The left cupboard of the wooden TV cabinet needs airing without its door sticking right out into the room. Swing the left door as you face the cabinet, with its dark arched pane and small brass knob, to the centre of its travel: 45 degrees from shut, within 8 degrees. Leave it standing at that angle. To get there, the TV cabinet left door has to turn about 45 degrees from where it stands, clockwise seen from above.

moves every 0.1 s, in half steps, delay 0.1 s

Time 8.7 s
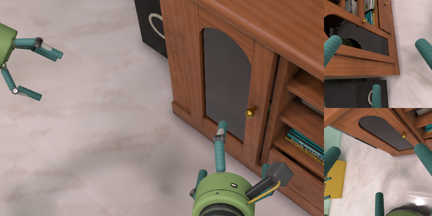C561 R512697336513548586594522473102e528708233 L429721393583551478458532415102e346747380

hold
R500512506
R499530514500502497494
R500560530500504497500
R500588543500506494496
R500608554502508493500
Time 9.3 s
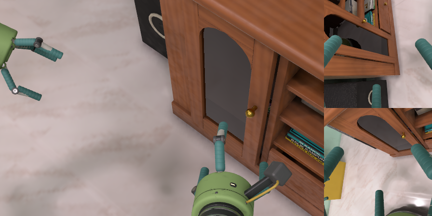C561 R512701338515548586594521472094e528710235 L429721393583551478458532415102e346747380

R501620558501508492496
R499624562502508490500
R502624562502508490496
R505624565502510490500
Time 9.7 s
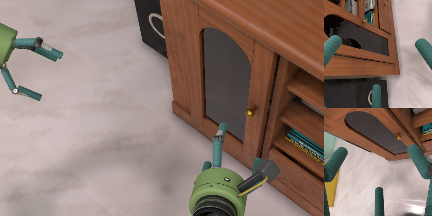C561 R512719347520547586593518468086e528720241 L429721393583551478458532415102e346747380

R506622567502510490495
R507622568502512490500
R510620571501512489495
R514618573502512487500
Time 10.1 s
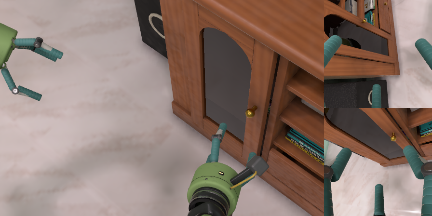C561 R513737358527545585592513464076e525733249 L429721393583551478458532415102e346747380

R518616578502512487494
R522614579502512487500
R528610582502512487496
R531598580502512487500
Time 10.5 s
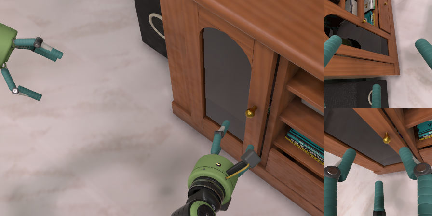C561 R516755369535542584590508458065e520744258 L429721393583551478458532415102e346747380

R532584576501512489500
R530566564501510489500
R525550553501508492500
R521532535500506494500
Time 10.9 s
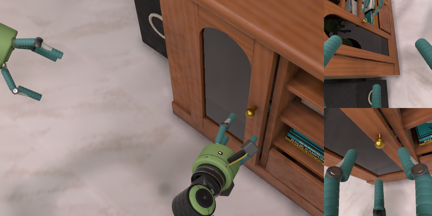C561 R520768380542539582588503453063e514750267 L429721394583551478458532415102e346747380

R513516521500504497497
hold
hold
hold
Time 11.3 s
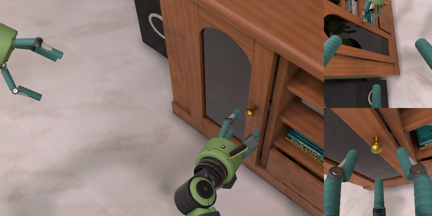C561 R522771384544538581587502451060e513751270 L429721393583551478458532415102e346747380

hold
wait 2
R507500507500500500493
R512502516500500500486
R518504529
